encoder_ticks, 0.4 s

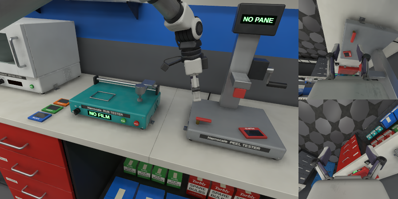R joints 131 0 64 0 -66 0, 680 -247 278, 0 0 -100, 0 100 0, 96. L joints 127 24 68 -2 -48 -55, 688 423 204, 21 -16 -96, 59 81 -1, 50. Torso joints 762. Camera 271 15 461, 43 78 -46, 88 -47 4
3535,2047,2777,2047,1293,2049,96,3496,2317,2821,2030,1498,1420,50,762

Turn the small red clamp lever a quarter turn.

3536,2048,2779,2048,1293,2048,96,3313,2288,2626,2201,1471,1225,50,762
